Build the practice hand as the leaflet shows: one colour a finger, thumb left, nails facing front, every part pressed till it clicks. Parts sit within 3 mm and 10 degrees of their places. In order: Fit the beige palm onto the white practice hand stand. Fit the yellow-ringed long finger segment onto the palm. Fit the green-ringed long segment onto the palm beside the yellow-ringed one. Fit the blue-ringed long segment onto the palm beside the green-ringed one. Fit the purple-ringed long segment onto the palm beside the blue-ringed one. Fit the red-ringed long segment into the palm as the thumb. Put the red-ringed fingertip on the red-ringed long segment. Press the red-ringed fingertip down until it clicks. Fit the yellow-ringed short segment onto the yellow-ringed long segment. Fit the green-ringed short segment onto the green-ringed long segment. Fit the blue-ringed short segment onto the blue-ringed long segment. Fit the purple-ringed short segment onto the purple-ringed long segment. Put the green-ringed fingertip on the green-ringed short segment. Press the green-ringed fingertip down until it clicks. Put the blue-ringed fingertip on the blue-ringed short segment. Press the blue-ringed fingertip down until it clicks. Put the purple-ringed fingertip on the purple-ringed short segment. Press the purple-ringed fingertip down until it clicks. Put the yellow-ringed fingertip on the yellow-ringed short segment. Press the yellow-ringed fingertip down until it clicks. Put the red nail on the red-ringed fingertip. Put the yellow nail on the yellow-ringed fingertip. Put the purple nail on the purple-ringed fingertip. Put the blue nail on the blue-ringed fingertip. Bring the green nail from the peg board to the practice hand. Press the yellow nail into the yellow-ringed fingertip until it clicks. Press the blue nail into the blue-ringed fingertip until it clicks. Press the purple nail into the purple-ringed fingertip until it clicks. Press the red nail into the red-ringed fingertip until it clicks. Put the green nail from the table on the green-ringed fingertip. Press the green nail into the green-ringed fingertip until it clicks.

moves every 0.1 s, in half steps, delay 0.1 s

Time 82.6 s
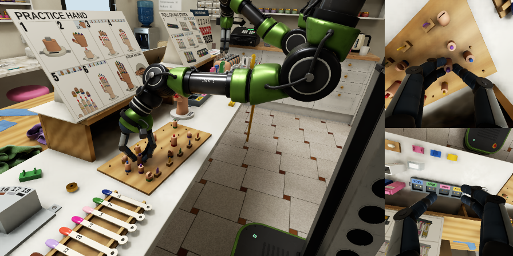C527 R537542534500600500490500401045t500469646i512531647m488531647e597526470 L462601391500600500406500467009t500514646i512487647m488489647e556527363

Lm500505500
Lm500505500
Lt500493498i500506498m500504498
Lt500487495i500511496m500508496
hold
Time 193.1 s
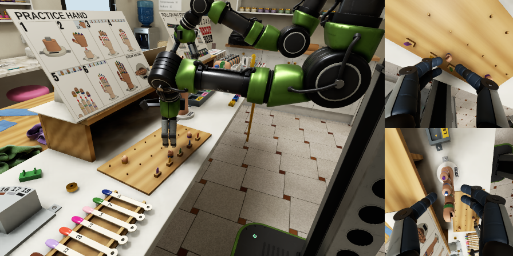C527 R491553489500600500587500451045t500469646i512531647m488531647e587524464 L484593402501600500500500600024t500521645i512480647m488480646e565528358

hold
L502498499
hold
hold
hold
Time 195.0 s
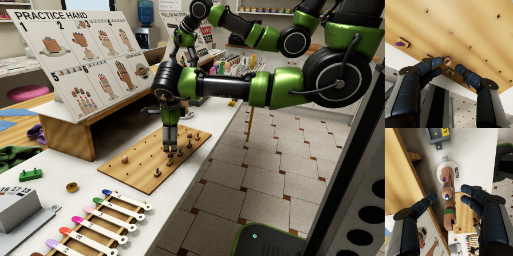C527 R491558489500600500587500451045t500469646i512531647m488531647e588524463 L484599403500600500498500600024t500521645i512480647m488480646e565528358

R501536497 L502530499t500496500i500504500m500504500
R502524499 L502518499i500505500
R504516499 L502506499t500496500i500505500m500505500
R504512499 Lt500496500i500505500m500505500
R506510501 Lt500496500i500505500m500505500
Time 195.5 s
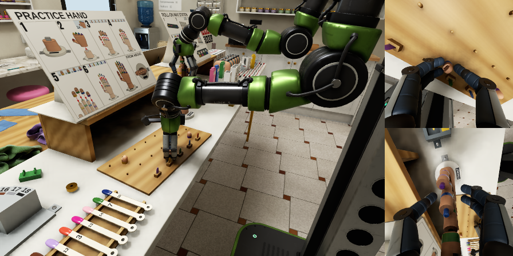C527 R490566488500600500587500451045t500469646i512531647m488531647e589525463 L484604403500600500498500600017t500517645i512484647m488483646e564528358

R506512501 Lt500496500i500505500m500505500
R506514501 Lt500501500i500501500m500505500
R506518501 Lt500501500m500505500
R507518503 Lt500498499i500502499m500500499
R508518502 Lt500490497i500507498m500503498
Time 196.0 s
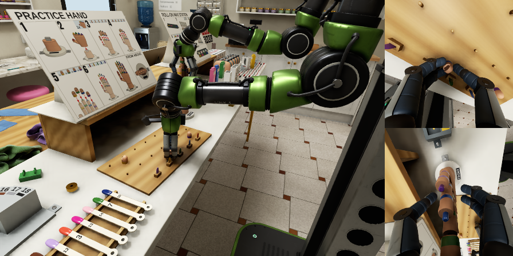C527 R490567489499600500587500451045t500469646i512531647m488531647e590525463 L484604403500600500498500600011t500516646i512487647m488490647e564528358

Lt500484493i500512495m500508496
Lt500482492i500515494m500513495
Li500516493m500513494
Lt500485493
R504508499
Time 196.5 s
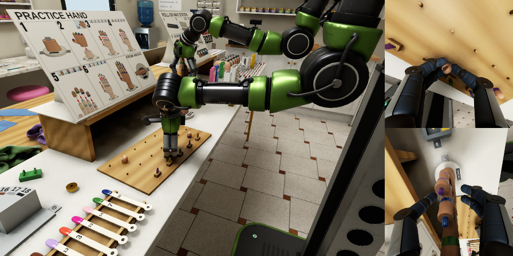C527 R491568489499600499587500451045t500469646i512531647m488531647e590525463 L484604403500600500498500600006t500512644i512488647m488490646e564528358

R504502499 L501486502i500515494
R503496501 L501470502
R503488501 L501448504500510500500
R504482502 L502434511500524500500
R507476510502502499500 L503440522499554498500
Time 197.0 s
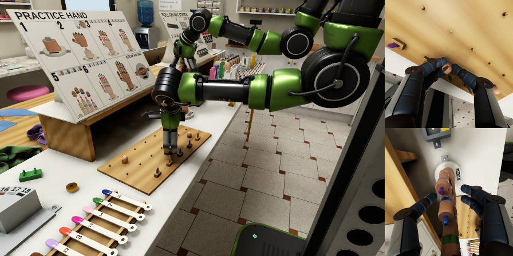C527 R491567489500600499587500451045t500469646i512531647m488531647e590525463 L484600403500600500499500600006t500512644i512488646m488490646e565528358

R512474526500508500500 L506456534499582498500
R523476552500516500500 L504474543499602498500
R535478578500524500500 L505484547501608497500
R547478596500530500500 L505488547502608503500
R557472604500534500500 L507490546505606511500
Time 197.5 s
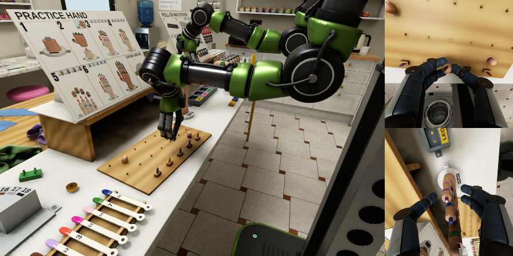C527 R494562497500600500583500444045t500469646i512531647m488531647e590525464 L485591410500600499555501584006t500512644i512488646m488490646e555527363

R571466597500534500500 L510492544510602527500
R584460586502534499500 L510492541517598539500
R592456573502532499500 L511492538517596547500
R596454568502532499500 L510492537510596548500
R596452566502530499500 L508490541501596545500
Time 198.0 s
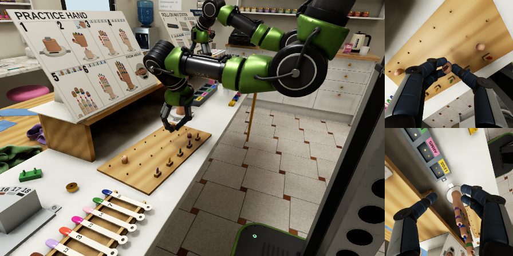C527 R511554519500600499564500423045t500469646i512531647m488531647e596526468 L486589421479597515597519515005t500512644i512488646m488490646e555527365

R595454564502530499500 L505488544492598539500
R589456561502528499500 L505484547484600537500
R581462554499526498500 L505478547479600538500
R564470542499520498500 L506468549477600537500
R547478527500514500500 L507456550474600537500
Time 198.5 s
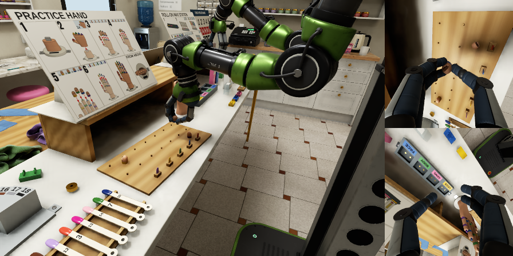C527 R531545533500600499546500411045t500469646i512531647m488531647e600526469 L487586431467590529571543444005t500512644i512488646m488490646e557527368

R526486514502508499500 L508438555472600538500
L507420558471598536500
L507408560469598533500
L505402562463598527500
L505402562457598519500
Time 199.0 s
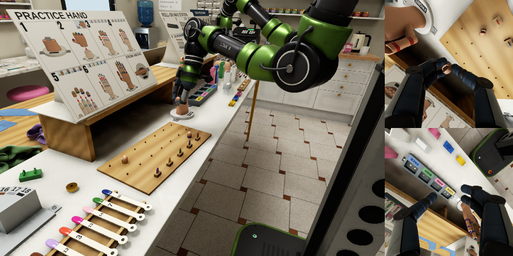C527 R535542536500600500542500409045t500469646i512531647m488531647e600526469 L488570444468588534499536407005t500512644i512488646m488490646e557526374

L503402563453596509500
L504406560450594497500
L503410558447592489500
L502414564448594484500
L505420576455594482500
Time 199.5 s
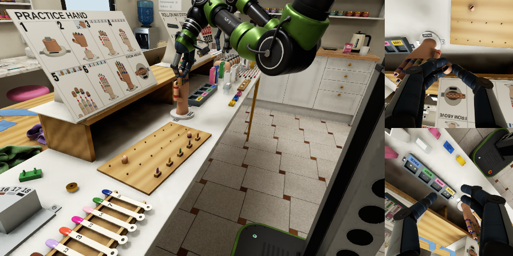C527 R535542536500600500542500409045t500469646i512531647m488531647e600526469 L489550458487598517433504425005t500512644i512488646m488490646e548519392

L507436594465582483500t500486494i500515493
L509454612477566487500
L510476620487546492500
L511492618495532496500
L511508596501522497500
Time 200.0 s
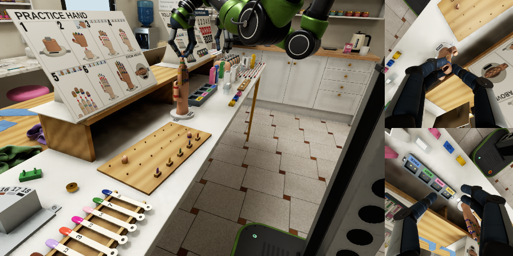C527 R535543536500600500542500409045t500469646i512531647m488531647e600526469 L490539481501600497405501469005t500512644i512488646m488490646e542504414

L509520568502514499500
L504528536
L502532513503502501500
L500526500
L502520496
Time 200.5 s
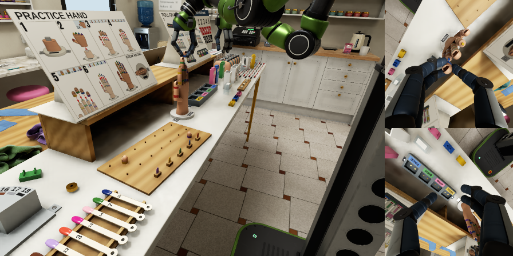C527 R535543536500600500542500409045t500469646i512531647m488531647e600526469 L491544493502600497403501478005t500512644i512488646m488490646e542499419

L502510496503500501500
hold
hold
hold
hold
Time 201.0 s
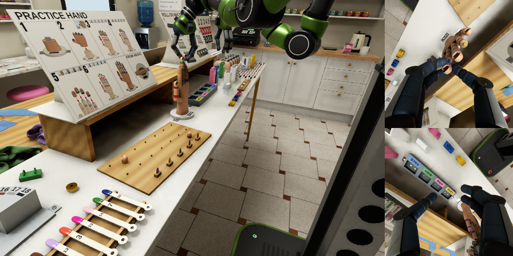C527 R535543536500600500542500409045t500469646i512531647m488531647e600526469 L491546493502600498403501478005t500512644i512488646m488490646e542500419

hold
R499496496 L500498493
hold
R499496496
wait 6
L501498494
L500500493503500501500
L499502491506500501500
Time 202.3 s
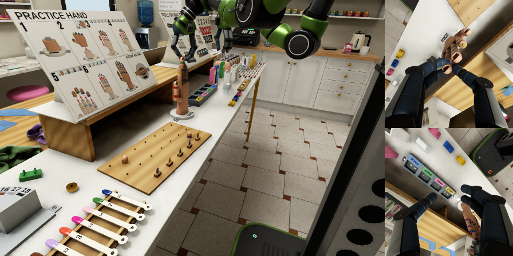C527 R535542536500600500542500409045t500469646i512531647m488531647e600526469 L491546492502600498403501478005t500512644i512488646m488490646e542500418

L499504491
L500504493504500502500
L501506494
L502508496
L502510496
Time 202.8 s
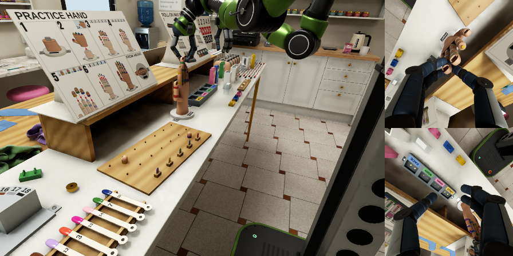C527 R535542536500600500542500409045t500469646i512531647m488531647e600526469 L491548491501600501403501478005t500512644i512488646m488490646e543502416

L502510496
L501510494
L501512494
L502514496
L504514495
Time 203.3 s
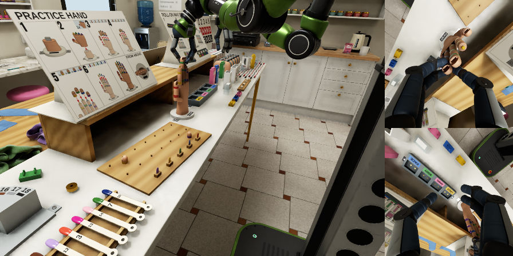C527 R535542536500600500542500409045t500469646i512531647m488531647e600526469 L491549492500600501403501478004t500512644i512489646m488492645e543502416

hold
hold
hold
hold
hold
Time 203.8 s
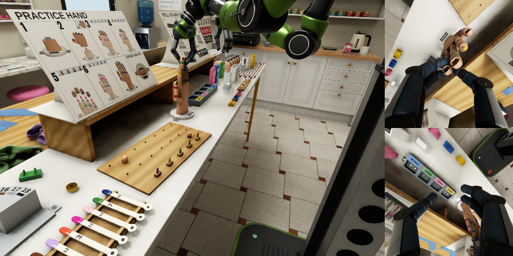C527 R535542536500600500542500409045t500469646i512531647m488531647e600526469 L491550492501600501403501478003t500512644i512490645m488493644e543502416

L501504494t500493497i500507498m500504499
L499500496t500501500i500501500m500501500
L499498496t500501500i500499500m500499500
L499498496t500502500i500497500m500497500
L499498496t500503500i500496500m500496500
L501494497
L502478496m500497500
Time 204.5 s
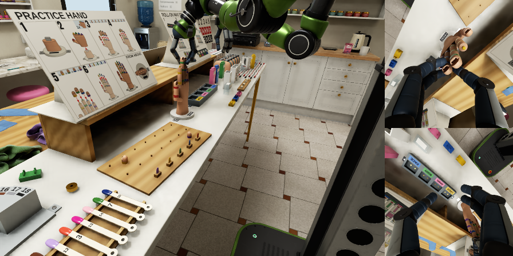C527 R535542536500600500542500409045t500469646i512531647m488531647e600526469 L491550492501600501403501478010t500515644i512487645m488490644e543502416

R501500494 L503460493i500499500
R488504486500496500500 L503448483
R472508476500490500500 L505448468500498500500
R446516459500484500500 L511468433500494500500t500501500i500499500m500497501
R427524445500478500500 L515488399500492500500t500502501i500498501m500496502
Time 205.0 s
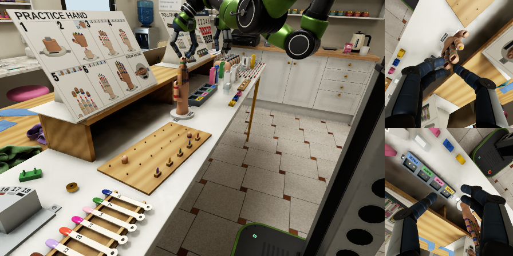C527 R532543533500600500545500411045t500469646i512531647m488531647e599526469 L491541488501600501403501477014t500517645i512484646m488487644e543505413

R413530433500474500500 L518512375499488498500m500496502
R405532429501472502500 L520524367499486498500t500503500i500497500m500495501
R401534427501472502500 L520548374499480498500t500503500i500497500
R401534424499470503500 L517572388499476498500
R409532417498466501500 L515596406497472499500
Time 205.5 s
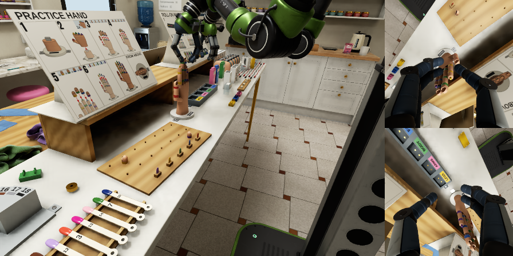C527 R512551519501600500562500421045t500469646i512531647m488531647e593525468 L495546463501600501406501467022t500520645i512481646m488481646e550519393

R417526411498462501500 L512608420498470501500
R433518406501460502500 L512616427498470501500
R447510406499462503500 L513618429498470501500
R464506421499470503500 L513616429500470500500
R478502442498478501500 L511616430500470500500
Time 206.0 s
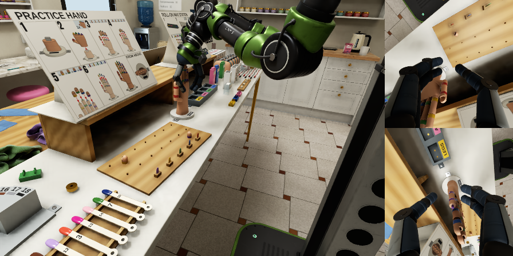C527 R496555502501600500580500440045t500469646i512531647m488531647e589524466 L497568447501600501414501448024t500521645i512480646m488480646e555524381

R491500468 L510608438500472500500
R497498488500494500500 L509598448498476501500
L505576468
L505556482
L504530495500498500500
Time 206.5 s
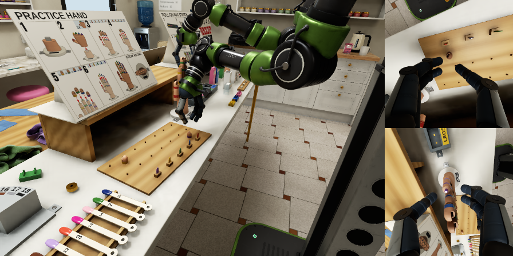C527 R493556494500600500586500448045t500469646i512531647m488531647e588524464 L499591435500600500426500433024t500521645i512480646m488480646e558526374

hold
hold
hold
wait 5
R502500499 L501500502
hold
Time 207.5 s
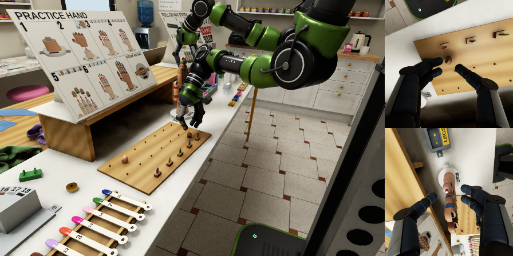C527 R493556494500600500585500448045t500469646i512531647m488531647e588524464 L499595434500600500427500432024t500521645i512480646m488480646e558526374

hold
hold
R503514498 L500510500500504500500
R502532496 L498522501500508500500
R501548494 L497534499500510500500
R499552496498500501500 L497538499501508502500
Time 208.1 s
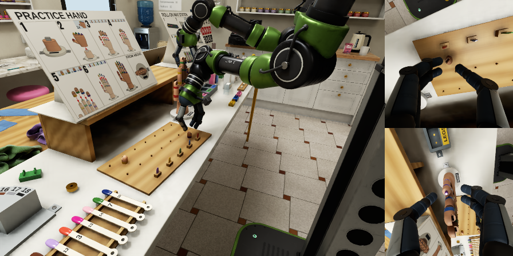C527 R493559494500600500585500448045t500469646i512531647m488531647e589525464 L499597435501600500425500434024t500521645i512480646m488480646e557526375

R501546497 L500538500
R502536499 L502532499t500496500i500503500m500504500
R503524498 Li500504500
R503516498 Lt500496500i500504500m500504500
R503512498 L502500499t500496500i500504500m500504500
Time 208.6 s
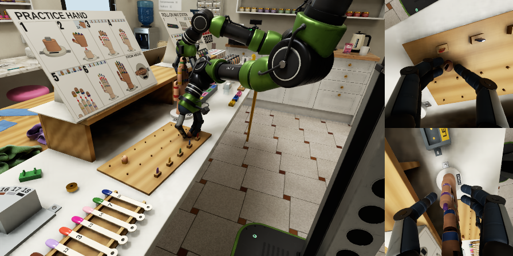C527 R493568494500600499585500448045t500469646i512531647m488531647e591525464 L498604435500600500423500436019t500518645i512482646m488483646e557525376

R503510498 Lt500496500i500504500m500504500
R504512499 Lt500496500i500504500m500504500
R504516499 Lt500496500i500504500m500504500
R506518501 Lt500501500i500499500m500504500
R506520501 Li500499500m500505500
